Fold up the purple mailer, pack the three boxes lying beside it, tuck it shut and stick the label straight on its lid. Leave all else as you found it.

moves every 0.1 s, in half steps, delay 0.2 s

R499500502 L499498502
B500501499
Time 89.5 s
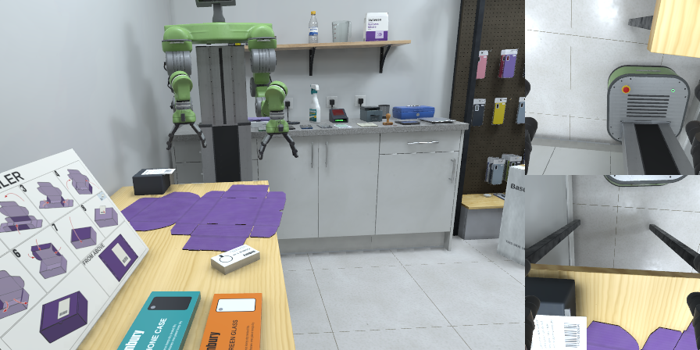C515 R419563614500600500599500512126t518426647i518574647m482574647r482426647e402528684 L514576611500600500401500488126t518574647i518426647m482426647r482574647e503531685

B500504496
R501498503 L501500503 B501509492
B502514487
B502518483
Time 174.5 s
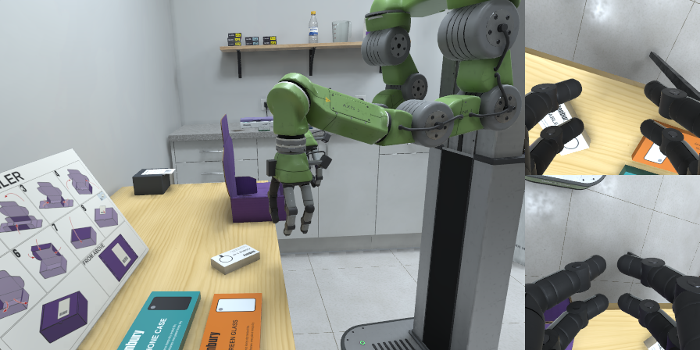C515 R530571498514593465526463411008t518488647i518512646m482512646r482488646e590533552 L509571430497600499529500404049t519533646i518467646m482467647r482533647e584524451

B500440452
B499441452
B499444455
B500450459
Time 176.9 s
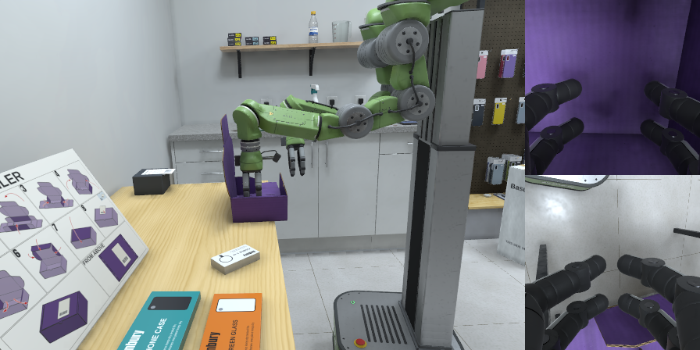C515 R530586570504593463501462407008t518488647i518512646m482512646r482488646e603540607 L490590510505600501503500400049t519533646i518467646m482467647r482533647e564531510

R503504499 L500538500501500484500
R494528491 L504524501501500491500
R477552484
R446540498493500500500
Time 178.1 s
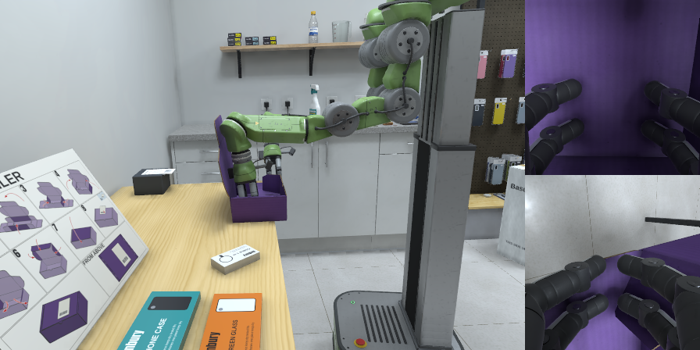C515 R507593563505582444501444417008t518488647i518512646m482511646r482488646e580541605 L489595510514599500503500400049t519533646i518467646m482468646r482533646e556529510

R475500454504502501500 Lm500498503
R480500455512502501500
R486502452519500501500i500503502 Lm500497503r500499502
R499500444526500501500i500504502
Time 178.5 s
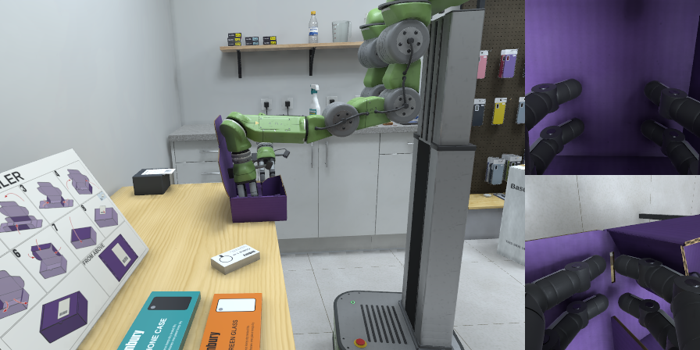C515 R502593554504584446500446416006t518488647i518509645m482513647r482488646e574540601 L489595510514599500503500400049t519533646i518467646m482468646r482534647e556529510

R512502438532500502500 Lm500496502
R526502447535498502500i500503501 L507526500500500493500
R531502461533498501500 Lm500496502
R522502478519500501500 Lm500496502
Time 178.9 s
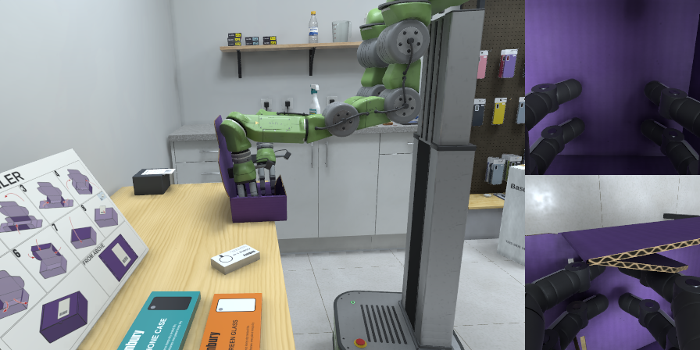C515 R504594542504594466502466406009t518488647i518512647m482512647r482488646e573537593 L489595510515599500503500400049t519533646i518467646m482468647r482533647e556529510

R508498491
R489470502i500505501
R471438507 Lm500495502
R459414518i500504500 Lr500499501
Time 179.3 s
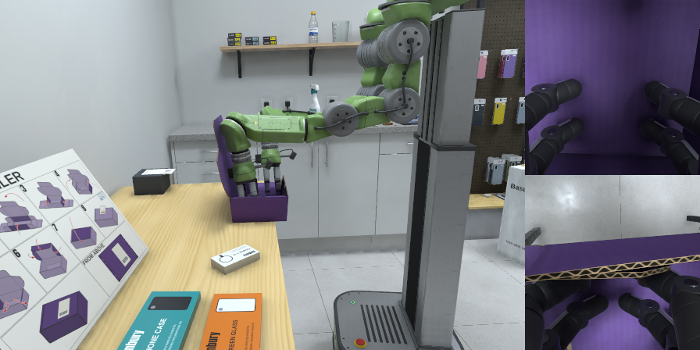C515 R506591540504596474501474404008t518488647i518512647m482512647r482488646e572535590 L489595510515599500502500400049t519533646i518467646m482468647r482533647e556529510

R460412531t500498500i500503500m500502500r500497500
R485426558493498503500t500492500i500507499m500508499r500491500
R513450585484498509500t500489500i500509500m500511500r500488500e545512554
R529478601481498511500t500491500e566532563
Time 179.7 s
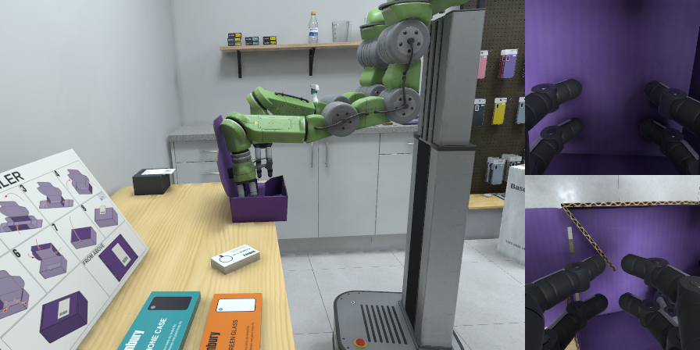C515 R500573547502596472502472404015t518485647i518517647m482515647r482486646e569527592 L489595510515599500502500400049t519533646i518467646m482467647r482532647e556529510

R533500606479498510500m500506500e570536561 Lm500495501
R530524602479498510500i500502500e566540552 Le497506501
R528544598482498509500
R528560588483498508500
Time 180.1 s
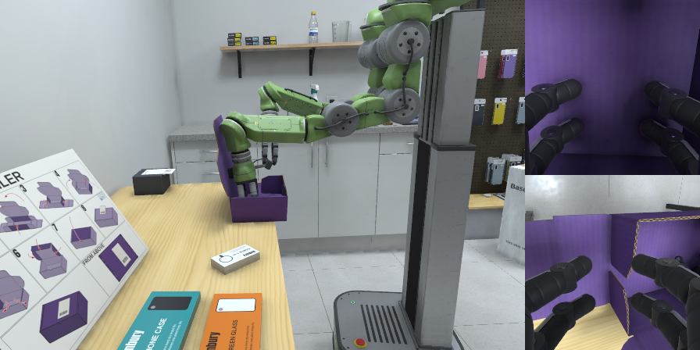C515 R505571566495591459506459409031t518476647i518523647m482523647r482476647e580532602 L489595510515599500503500400049t519533646i518467646m482467647r482533647e556529510

R525572582484498509500
R522580575486500510500 Lm500495502r500500501
R517578564487500508500
R510552538
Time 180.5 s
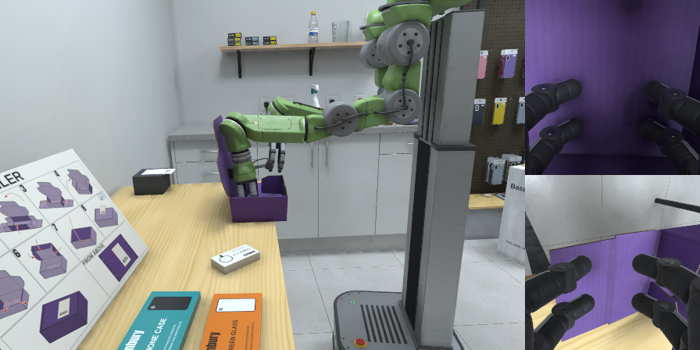C515 R511584585489584448511448415032t518476647i518524647m482524647r482476647e592541609 L489595510515599500502499400049t519533646i518467646m482467646r482533647e556529510

hold
R498502499 Lm500494502
hold
hold
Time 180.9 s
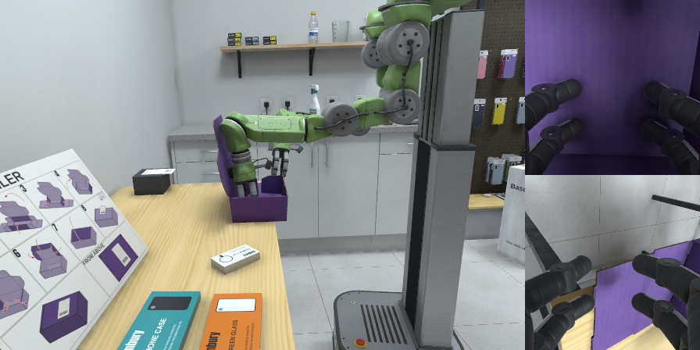C515 R514592592487582444512445417032t518476647i518524647m482524647r482476647e597545611 L489595510515599500502500400049t519533646i518467646m482468646r482533647e556529510

hold
R496502499
Lm500493502
R496502499
hold
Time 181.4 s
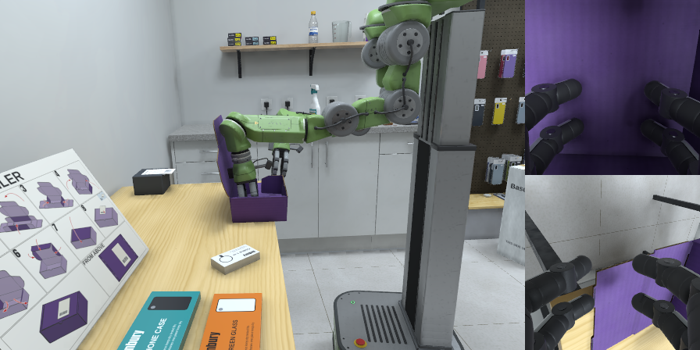C515 R513592592487582444512445417032t518476647i518524647m482524647r482476647e596545611 L489595510515599500502500400049t519533646i518467646m482467646r482533646e556529510

hold
hold
R498534496500502500500
R499560494 Lm500493503
R499548483
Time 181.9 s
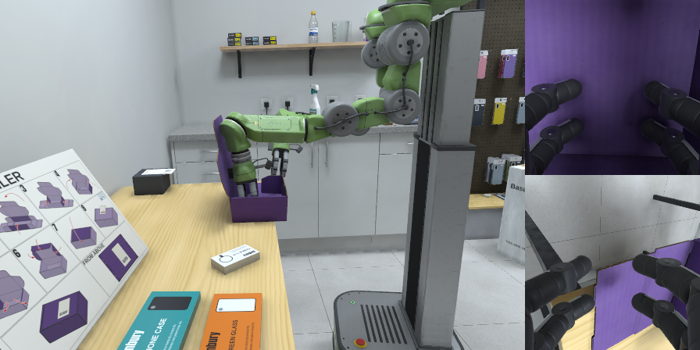C515 R513595592486582444512445417032t518476647i518524647m482524647r482476647e596546611 L489595510515599500502500400049t519533646i518467646m482467646r482533646e556529510

R499520473500502500500
R499504468 L507526500
R500500471 Lm500492502
R499480483497496498500 Lm500491502
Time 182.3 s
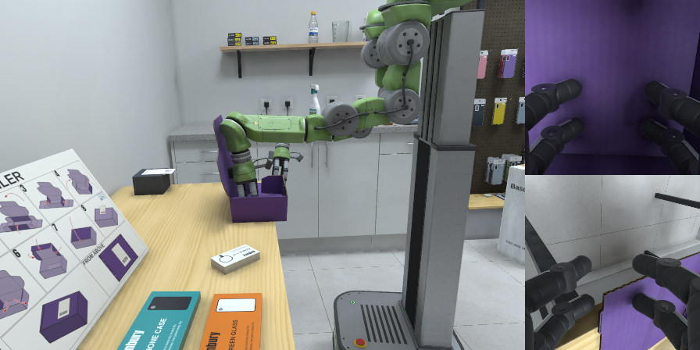C515 R513600587486581444511445417032t518476647i518524647m482524646r482476647e598548610 L489595510515599500503500400049t519533646i518467646m482468647r482533647e556529510

R498460496493492500500m500499501
R496450499492488502500m500499500
R489452498493488503500
R477456494492488502500
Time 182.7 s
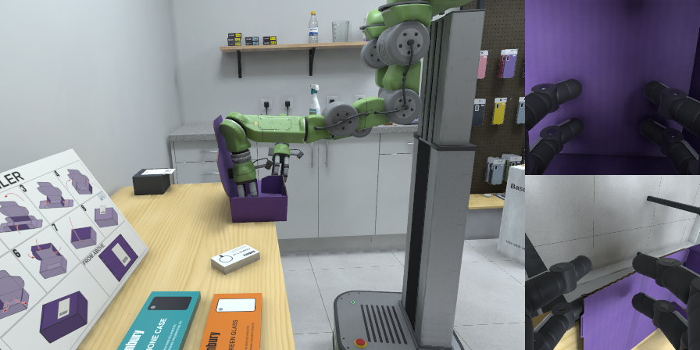C515 R513593585488579440515442420032t518476647i518524647m482524647r482476647e596546610 L489595510515599500503500400049t519533646i518467646m482467647r482533647e556529510

R468460491491488499500
R463458487492490494500r500501500
R463454483492494487500r500502500
R471442471489500481500
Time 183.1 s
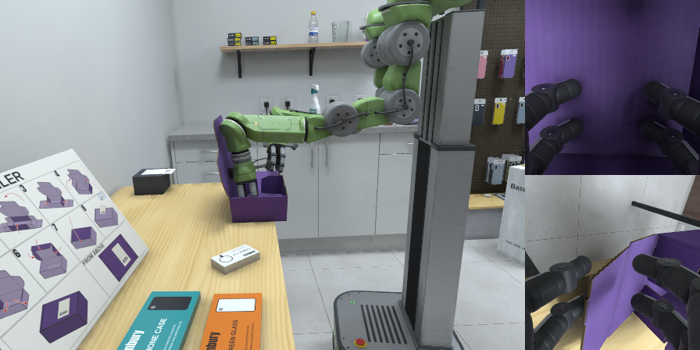C515 R508584583494575435521437425032t518476647i518524647m482523647r482475647e587542612 L489595510515599500503500400049t519533646i518467646m482467647r482533647e556529510

R483432457488506478500
R491432446487512479500r500503499
R495438436487514484500 Lm500491502
R496448430483512489500r500504499
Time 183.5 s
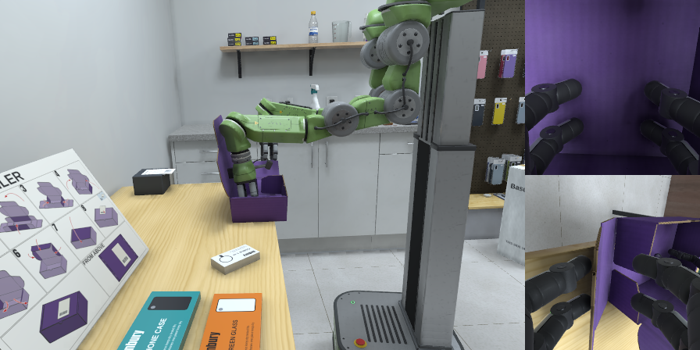C515 R504572577502571429511430430032t518476647i518524647m482523647r482474647e579536612 L489595510515599500503500400049t519533646i518467646m482467646r482533647e556529510

R497458428482506495500
R498472427481502499500 Lr500501501
R498482427481500499500
R500494428479500498500
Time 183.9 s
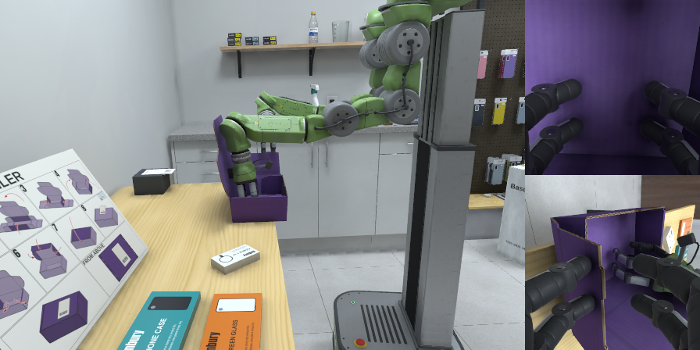C515 R504560560501560420501420440032t518476647i518524647m482523647r482476647e579533608 L489595510515599500503500400049t519533646i518467646m482467646r482533646e556529510

R500504432480500501500t500503500i500497500m500498500r500501500
R500520447484502502500t500507498i500490497m500490497r500509497
R498530463488502499500t500508498i500488497m500488497r500511497
R498534489496500499500t500508497i500488496m500488496r500513496
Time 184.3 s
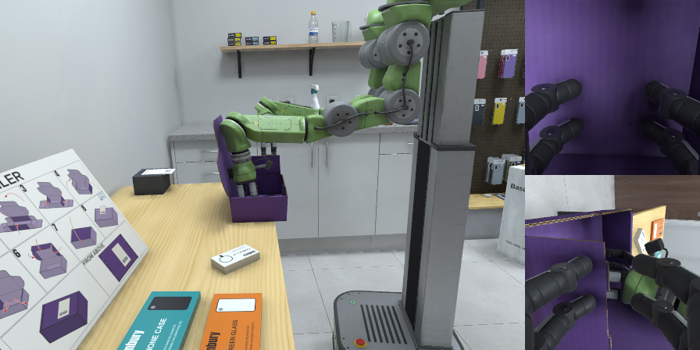C515 R504560546501550413501413450026t518479646i518521646m482521646r482478646e580536606 L489595510515599500503500400049t519533646i518467646m482467646r482533646e556529510

R498532511503500499500t500507498i500490497m500491497r500510497
R498530518517500499500t500505499i500491497m500492498r500509498
R497526515527500499500t500503500m500494499
R496516509533500501500t500498502i500500501m500499501r500500501
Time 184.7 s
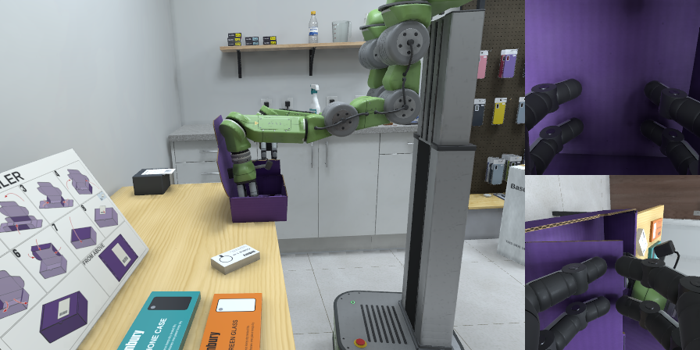C515 R504567546501552415501415448001t518491642i518508642m482508642r482492642e580538606 L489595510515599500503500400049t519533646i518467646m482467646r482533646e556529510

R498510503535500502500t500492504i500508504m500507503r500492503
R499508502531500501500t500488504i500514505m500514504r500486504
R498508503526500501500t500493503i500512504m500511504r500490504
R497508505520500499500t500492501i500516503m500516503r500489502
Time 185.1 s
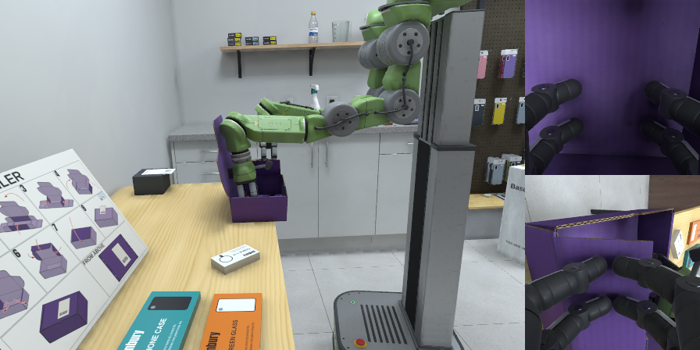C515 R504570548501570429502429430011t518485646i518511644m482512644r482487645e579535604 L489595510515599500503500400049t519533646i518467646m482467646r482533646e556529510

R498508503513500499500t500498500i500511502m500510502r500497501
R498510503507500500500t500493500i500515501m500515501r500493500 Lm500490502r500502501
R498512503504500501500t500498500i500509501m500509501r500498500 Lr500502502
R499514502t500493500i500513500m500513500r500493500
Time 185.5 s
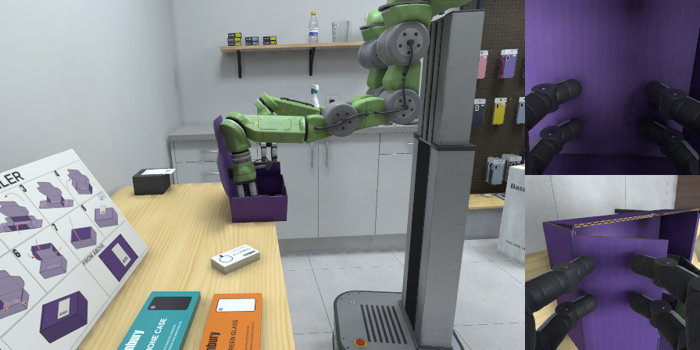C515 R504571550500578437501437422030t518478647i518524647m482524647r482478647e578534602 L489595510515599500503500400049t519533646i518467646m482467646r482533646e556529510

R498514499498500499500t500498500i500508500m500507500r500497500
R498516499496500499500t500493500i500511499m500510500r500493500 Lm500490503
R497516501496500499500t500497500i500507500m500506500r500496500
R497516501496500499500t500493500i500509500m500508500r500493500
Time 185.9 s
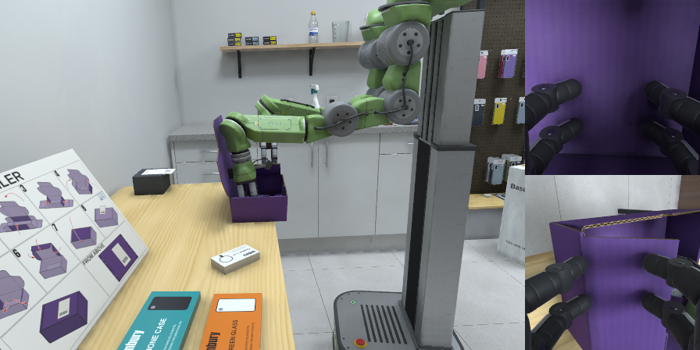C515 R504574551501577437501437423045t518473647i518533647m482533647r482473647e579535603 L489595510515599500503500400049t519533646i518467646m482467646r482533647e556529510

R498516499496500499500t500496500i500499500r500496500
R497522493498500499500t500496500i500497500r500496500 Lm500490502
R497526486506500499500t500499500i500497500m500501500r500499500
R499524487520500499500i500495500m500496500
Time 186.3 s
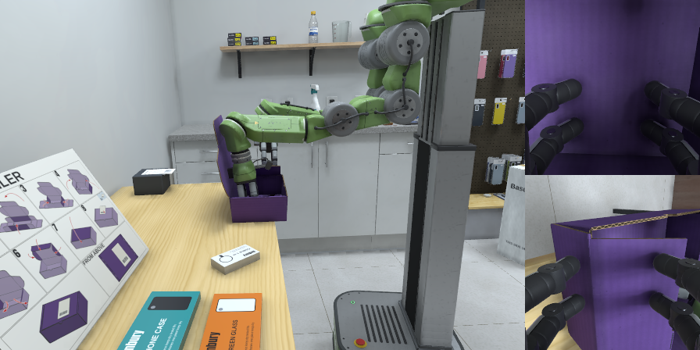C515 R504577550501575434501434425058t518466647i518540647m482541647r482467647e579537603 L489595510515599500503500400049t519533646i518467646m482467647r482533647e556529510

R498518489531500501500t500502500r500502500 Lr500503501
R498518489535500502500m500495500
R498520492536500500500t500504500i500495500m500495500r500504500
R498522496536500500500i500495500m500495500 Lm500490502
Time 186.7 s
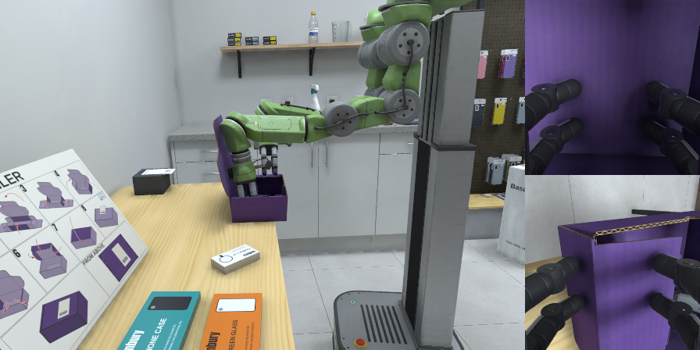C515 R504581549501584446501446416056t518466647i518539647m482539647r482467647e578536601 L489595510515599500503500400049t519533646i518467646m482467647r482533647e556529510

R497526498535500502500t500504499i500494499m500494499r500507498
R497524498531500501500t500505499i500492499m500492499r500509498
R498522499523500501500t500507499i500491499m500491499r500510498
R499524502519500501500t500505499r500507499
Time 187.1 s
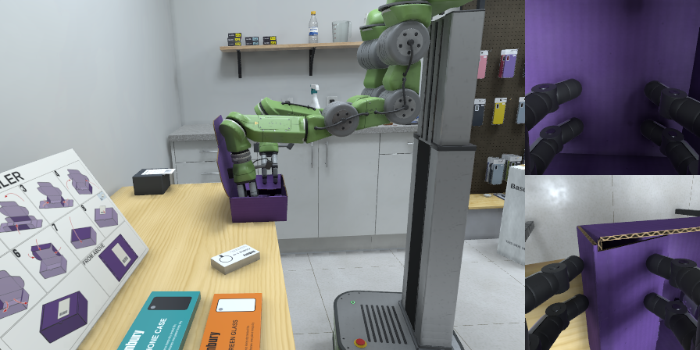C515 R504586548500596472502472404046t518471646i518533646m482533646r482473646e575534594 L489595510515599501503500400049t519533646i518467646m482467647r482533647e556529510

R498524503517500499500
R499520502514500500500 Lr500504501
R499514502513500499500
R498510503510500499500t500505499i500493499m500493499r500507499
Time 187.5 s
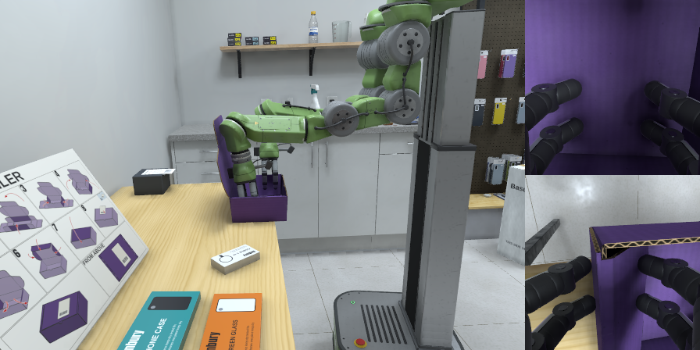C515 R504590549500599484502484401035t518476645i518528645m482527645r482479645e574533591 L489595510515599501503500400049t519533646i518467646m482467647r482533646e556529510

R498510506508500498500t500506499i500491498m500492498r500508498
R498508506507500500500t500507499i500490498m500491498r500509498
R498506506504500501500t500507499i500490498m500490498r500509498 Lr500504502
R498504506503500499500t500507499i500489498m500489498r500510498
